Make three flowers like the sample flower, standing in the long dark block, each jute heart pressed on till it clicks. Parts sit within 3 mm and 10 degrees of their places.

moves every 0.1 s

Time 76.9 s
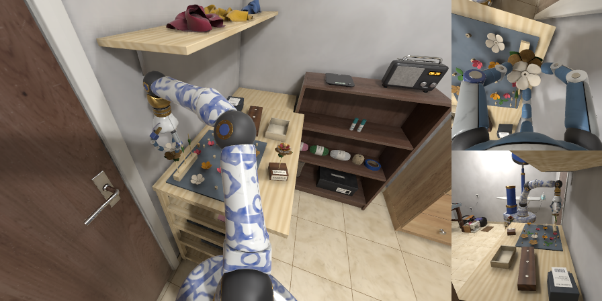C539 R444611398497600503421495562056t500465647i530518646m469518646e505557341

R501504500
R500503500
R500505500
R501507500i500499500
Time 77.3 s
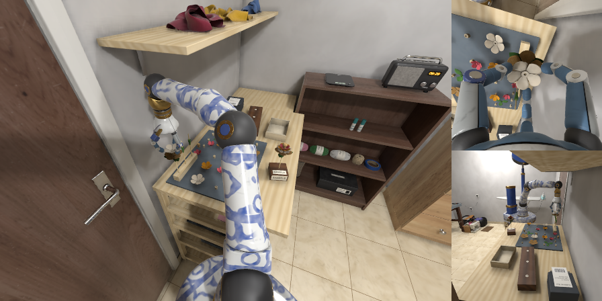C539 R445613398497600503421496562056t500465647i530518646m469518646e505557341

R501508500
R501509500
R500506500
hold
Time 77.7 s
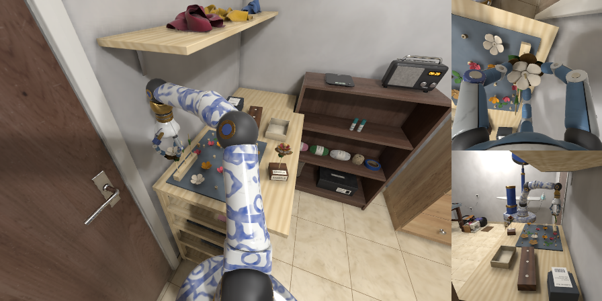C539 R445616398497600503421496562056t500465647i530518646m469518646e506558341

hold
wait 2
R500498500t500501500
R500497500t500499500i501500500m499500500
R500496500t500498500i501501500m499501500
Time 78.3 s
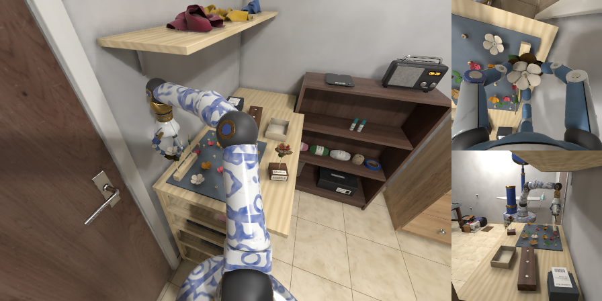C539 R445616398497600503421496562056t500464647i531518646m469518646e506558341

R500494500t500497500i502501500m498501500
R503491499t500496500i503502500m497502500
R517488494i503502500
R533489488
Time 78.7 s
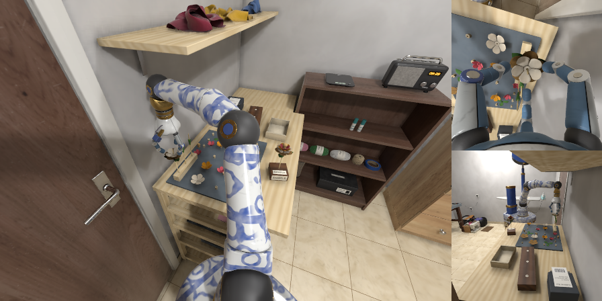C539 R446613398497600503421495562062t500461647i533519646m466520646e508556339

R545497483500501500500m499500500
R549508481499501500500e535479470
R550515481e531481468
R549518481499501500500e527484469
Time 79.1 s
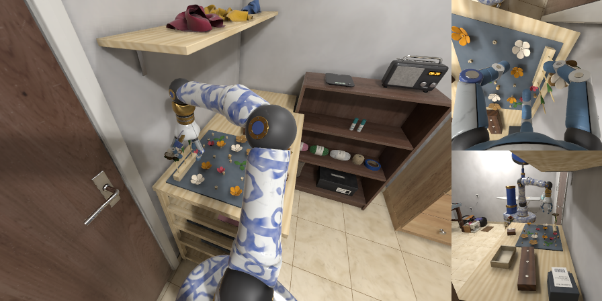C539 R467615390497600504422495562064t500460647i534520646m465520646e522547327

R548520482e524487470
R548521482e520490471
R547523482499500500500e517492472
R546524482e515493475
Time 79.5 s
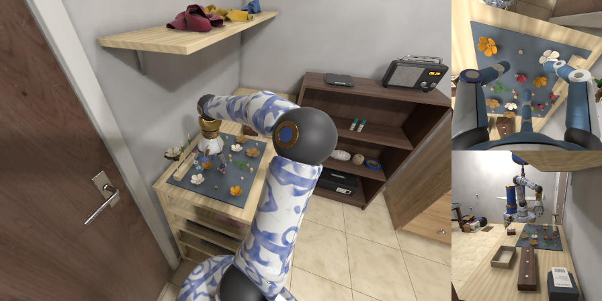C539 R485623383497600504422496563064t500460647i534520646m465520646e532542314

R545525482499501500500e515495478
R543526483499501500500e514497482
R535524487e511500488
R525519491
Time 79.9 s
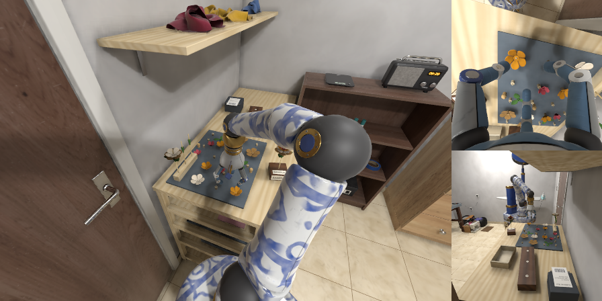C539 R506636375497600503423496564064t500460647i534520646m465520646e537540306

R514513495
R506508497
hold
hold
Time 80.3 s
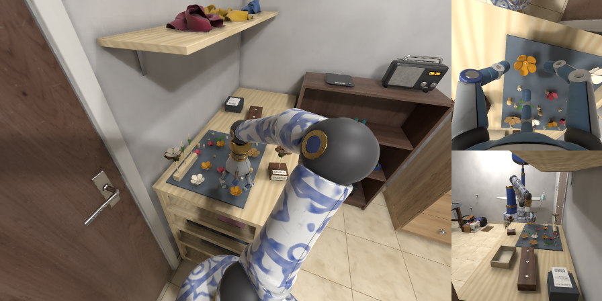C539 R510640374497600502423496564064t500460647i534520646m465520646e539541305

hold
R500506500500500501500t500502500i498499500m502499500
R499512500501500502500t500507498i492495498m509495498
R499517500502500502500t500503500i497498500m503498500
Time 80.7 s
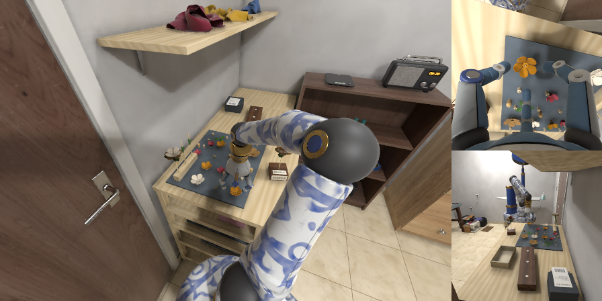C539 R510643374496600503423495564059t500462646i532519646m468518646e540542306

R499518500t500508499i491494498m509495498
R499516501501500501500t500498501i503502501m497502501
R499512501i504502501
R499507500
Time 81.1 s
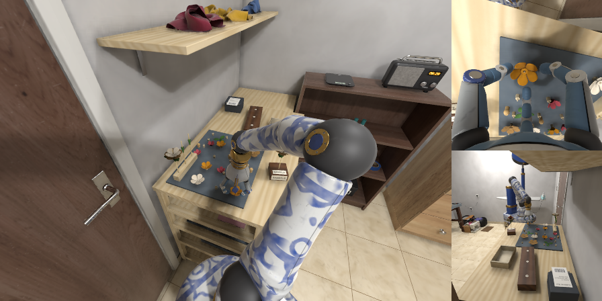C539 R509649374494600504423493564055t500464646i530517646m470517646e542544309

R500504500
Rt500499500
hold
hold
R500499500t500505500i496498500m504498500
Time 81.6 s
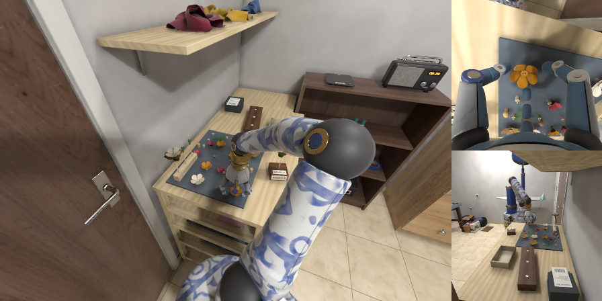C539 R509650374494600505423493564059t500462647i532519646m468519646e543544310

hold
R500499500t500505500i496498500m504498500
Rt500505500i496498500m504498500
Rt500504500i496498500m504498500
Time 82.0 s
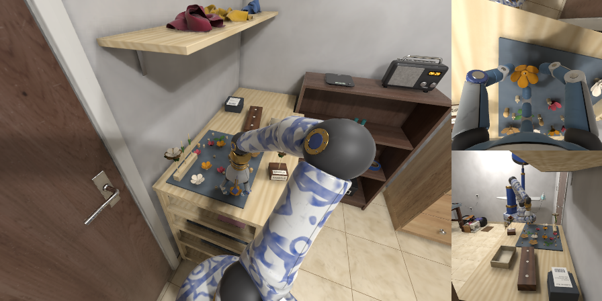C539 R509650374494600505423493564049t500468647i528516646m472516646e542544310

Rt500501500i499499500m501499500
Rt500501500i499499500m501499500
hold
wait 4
R500498500
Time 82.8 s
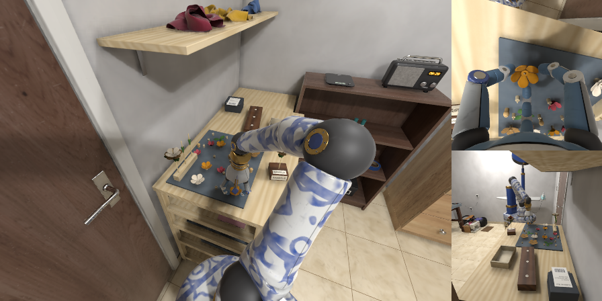C539 R509650374494600505423493564046t500470647i527515647m473516647e542544310

R500496500
R500494500
R500493500
R498489501
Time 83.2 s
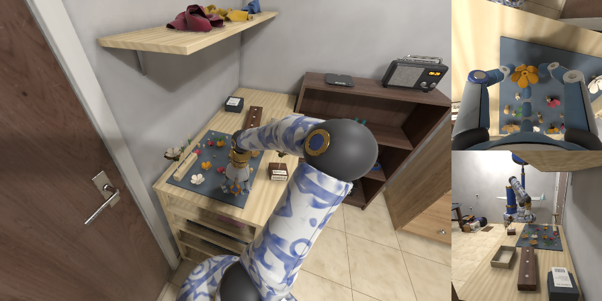C539 R509647374494600505423493564046t500470647i527515647m473516647e542543308

R493484503
R481476508500496500500
R469468514500491500500
R462466518500488499500
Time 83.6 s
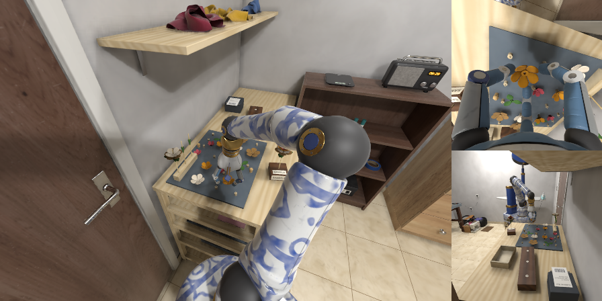C539 R500636378494600504418493557046t500470647i527515647m473516647e539542309

R459468519499487499500
R457471520499487500500e487507527
R456473521500487500500e484509528
R455474520500487500500e482511530
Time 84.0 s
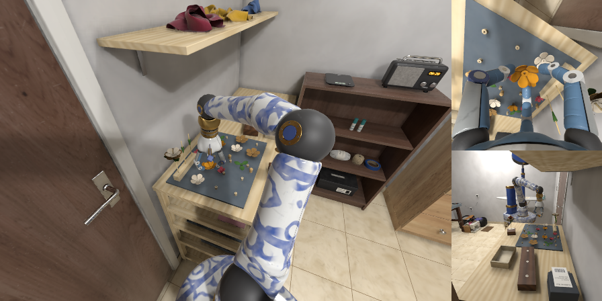C539 R481623387495600502408494540046t500470647i527515647m473516647e534545320

R455475520500487501500
R455476521501487501500
R454477521501487500500
R453478521501487500500
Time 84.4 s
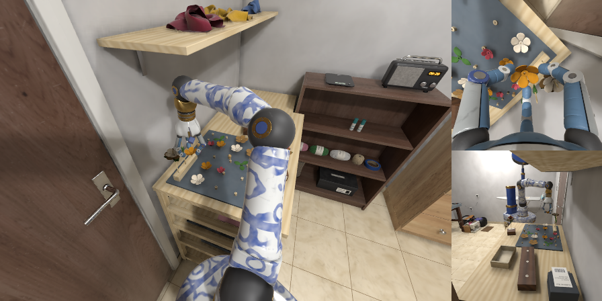C539 R461612395494600501402494521046t500470647i527515647m473516647e523552334

R453480521500488500500
R458485520500489500500
R463491517501491500500
R475497511
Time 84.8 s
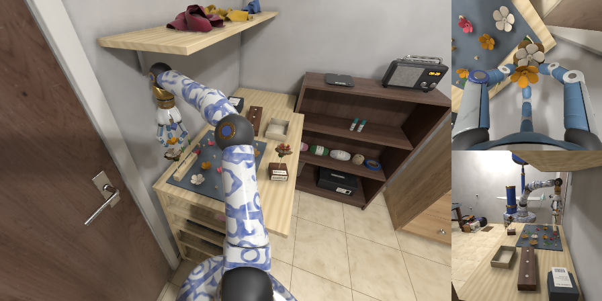C539 R446606402493600500400494507046t500470647i527515647m473516647e505562345

R486502505501498500500
R495503503
R498502502
hold
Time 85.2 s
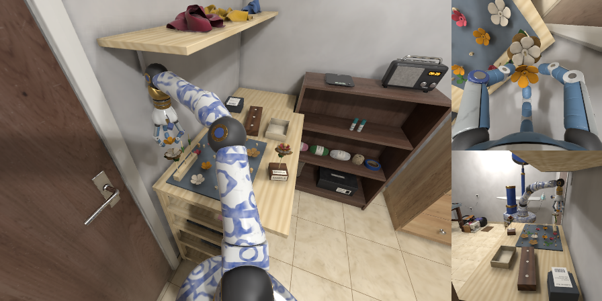C539 R442607404493600500400494506046t500470647i527515647m473516647e500565347

R500500500
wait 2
R503500495500500503500
R506501490501500506500
R507502488501499507500
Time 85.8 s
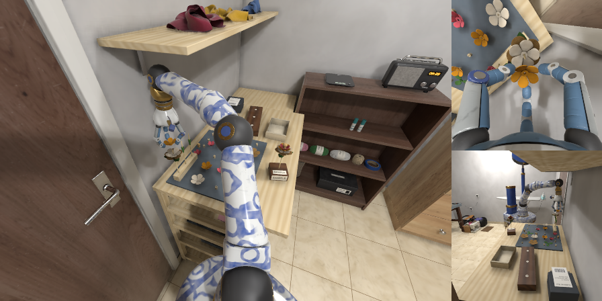C539 R443608402490599501401490506046t500470647i527515647m473516647e506562345

R505503489500499506500
R504503492
R503503494e507495495
R501503496e503496496
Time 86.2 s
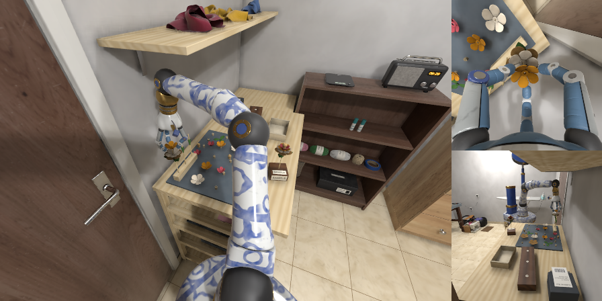C539 R445609398484599501401484505046t500470647i527515647m473516647e513559343

R501504498e502499499
R501504500e501501500
R500505500
R500505500
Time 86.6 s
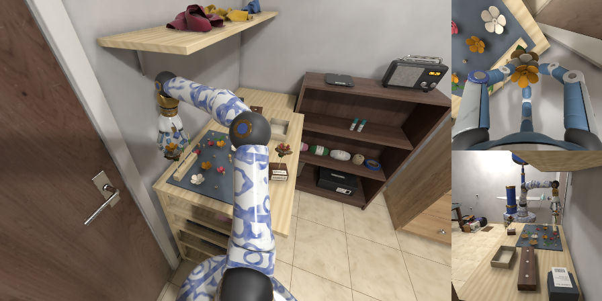C539 R445611398484599501401484505046t500470647i527515647m473516647e513559342

R501506500
R501507501
R501508501
hold
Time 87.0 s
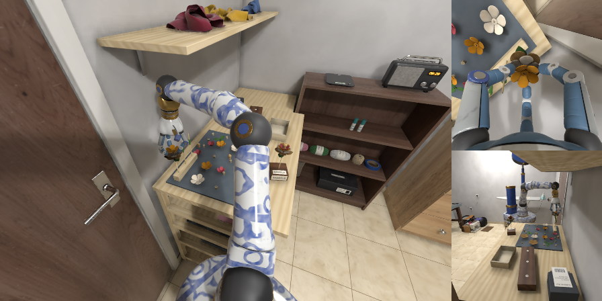C539 R445614398485599501401484505046t500470647i527515647m473516647e514559343

hold
hold
hold
hold
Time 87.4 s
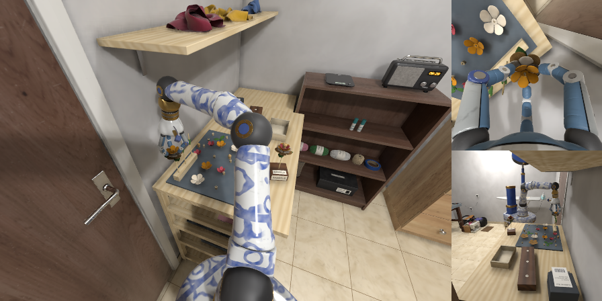C539 R445614398485599501401485505046t500470647i527515647m473516647e514559343

R500499500
R500498500t500499500i501500500m499500500
R500496500t500498500i501501500m499501500
R500493500t500497500i502501500m498501500
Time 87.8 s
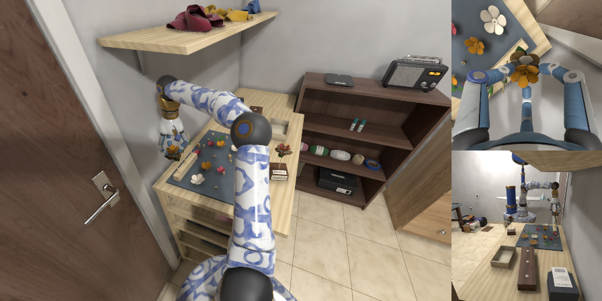C539 R445613398485599501401485505048t500468647i527516647m473516647e514559343

R502491500t500497500i503502500m497502500
R513489503t500496500
R527490505499499499500t500498500i502501500m498501500
R539501507499498497500
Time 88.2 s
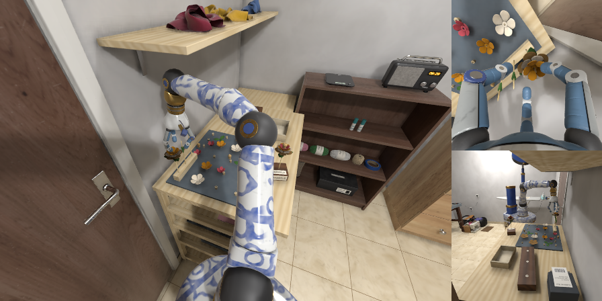C539 R453609399485599500401485504054t500465647i530517647m470518647e517558342

R546515508499498495500
R548524508499498495500
R547528508499498495500
R544531508499498495500e519504499
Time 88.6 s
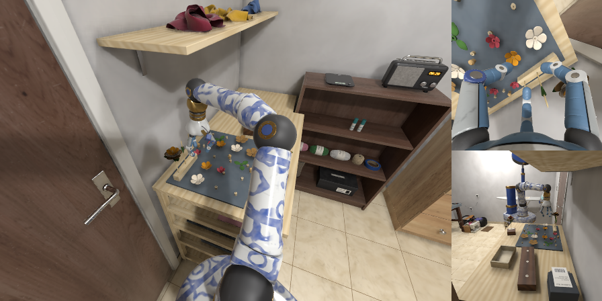C539 R473620403493600499400493501054t500465647i530518647m470518647e527559341

R542534508498498494500
R540536507499497494500
R536538506499497495500
R527534504499499496500
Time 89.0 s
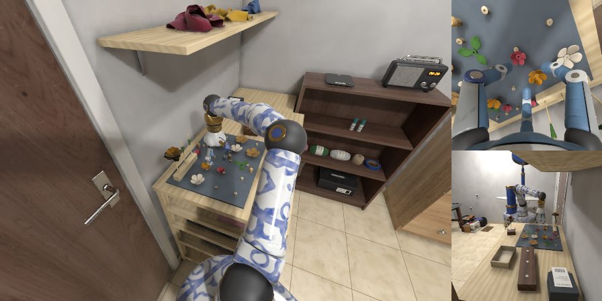C539 R490636406500600496400500497054t500465647i530518647m470518647e535563342

R517527503499499497500
R509518502
R503510500
hold
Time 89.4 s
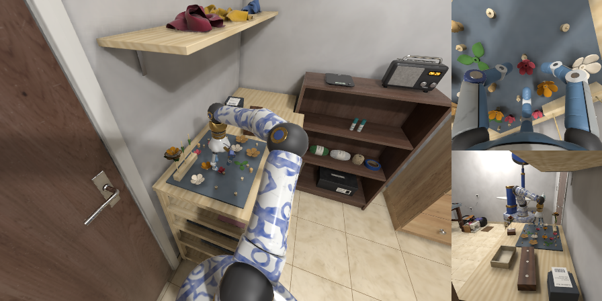C539 R494643406502600496400502497054t500465647i530518647m470518647e537567343

hold
hold
hold
R500512500498501499500t500503500i498499500m502499500
R501522500497501498500t500505499i495497499m505497499
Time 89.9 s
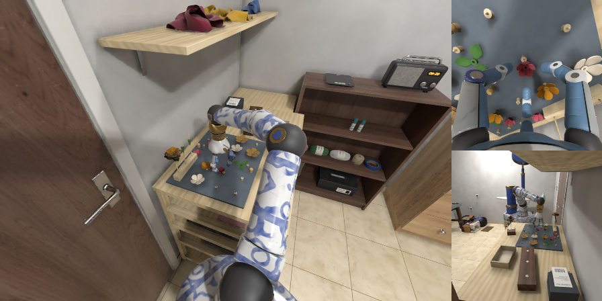C539 R494645407503600495400503497054t500465647i530517647m470517647e537568345

R501522500497501498500t500502500i498499500m502499500
R500514499499500499500
R500508499
R500504499
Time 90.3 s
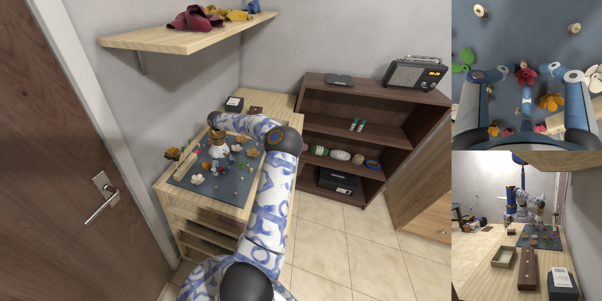C539 R494652406505600492400504498049t500468647i528516647m472516647e536571347

hold
R500500500
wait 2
Rt500503500i498499500m503498500
Rt500506500i496497500m504497500
Rm504497500
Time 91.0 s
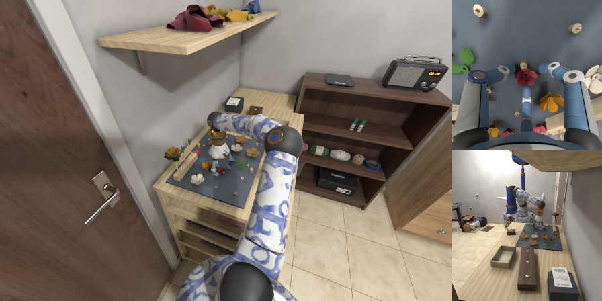C539 R494652406505600492400504498044t500470647i526515647m474515647e536571347

Rt500506500i496497500m505497500
Rt500504500i495498500m505498500
Rt500502499i498499499m502499499
Rt500501499i498499499m501499499
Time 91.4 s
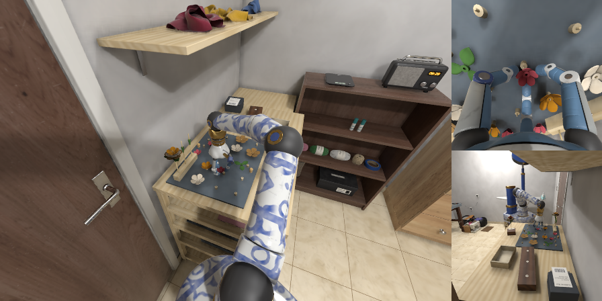C539 R494652406505600492400504498034t500476647i522513647m478512647e536571347

hold
hold
R500499500
R500497500
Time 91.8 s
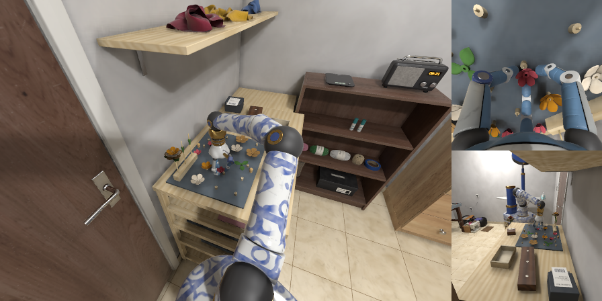C539 R494652406505600492400504498034t500476646i522513646m478512646e536571347

R500494500
R499491500
R493482500500501500500
R486472500500503500500e487489497
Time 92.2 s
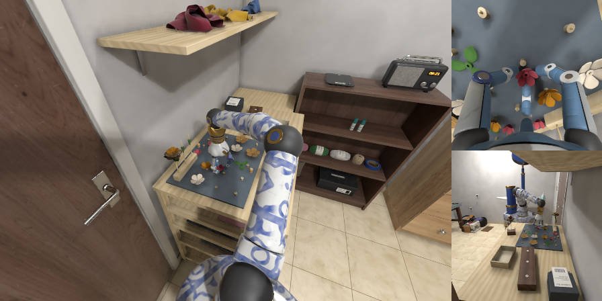C539 R493648406504600492400504498034t500476646i522513646m478512646e535569346

R475465499500505500500
R466462498500506500500
R461462497500507500500
R458464497500508500500
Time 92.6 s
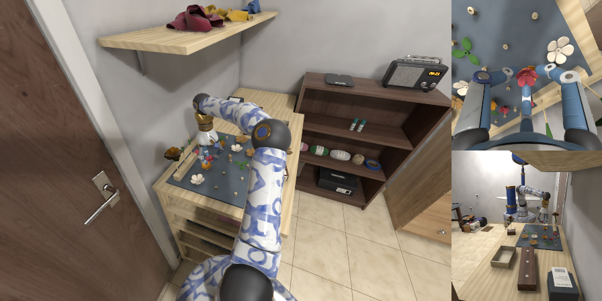C539 R479632405503600492400504507034t500476646i522513646m478512646e526565346

R457465497500508499500
R456467496500508499500
R455468496500508500500
R456469497500507500500
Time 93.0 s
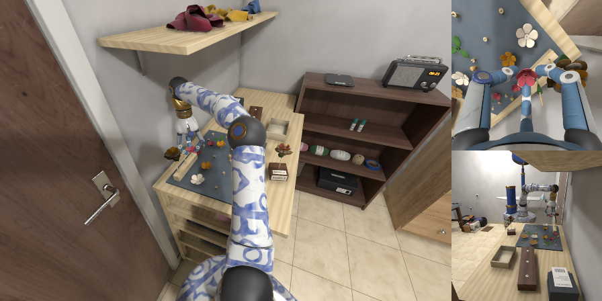C539 R460617404503600492402504519034t500476646i522512646m478512646e510564347

R460474497500506500500
R465479497500505500500
R476487498500504500500
R485493499
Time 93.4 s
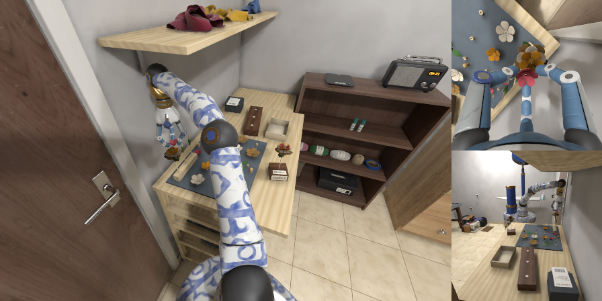C539 R446608402502600491404504526034t500476646i522512646m478512646e495568348

R493497500
R497500501
hold
R500500500
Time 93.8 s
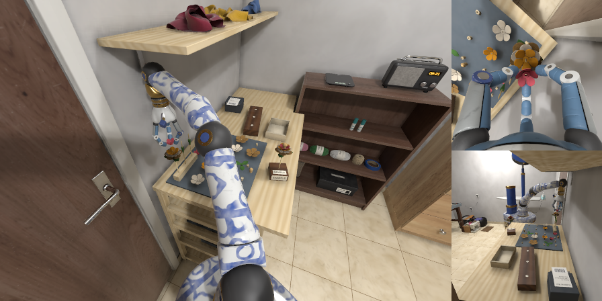C539 R444607402502600491404504526034t500476646i522512646m478512646e492569348

hold
hold
R503500497502499503500
R504501493502498507500
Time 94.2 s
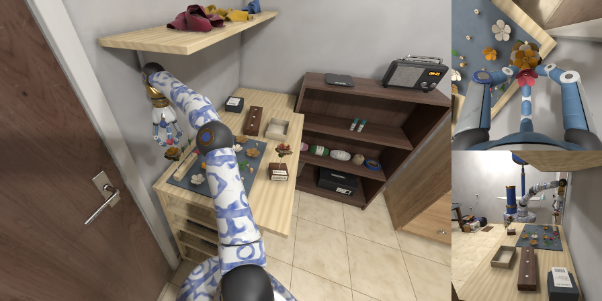C539 R444607402501600492403503526034t500476646i522513646m478512646e495568348

R505502491502497509500
R504504492502497508500e529484491
R503503493
R503503494500500502500
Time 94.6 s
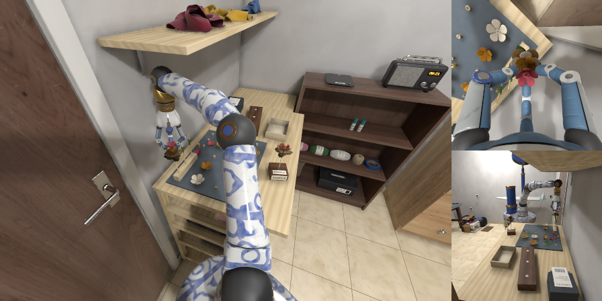C539 R445609399492600495403493522034t500476646i522512646m478512646e506561345

R501504497
R501504499
R500504499
R500505500
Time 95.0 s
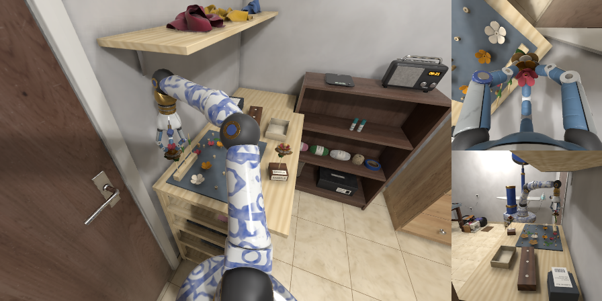C539 R445610398490599495403492523034t500476646i522512646m478512646e508561344

R500505500
R501504500
R501503501
R501503501
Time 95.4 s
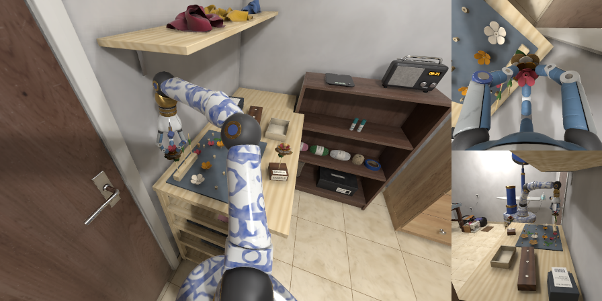C539 R446613398490599495403492523034t500476646i522512646m478512646e508561345

hold
hold
hold
hold
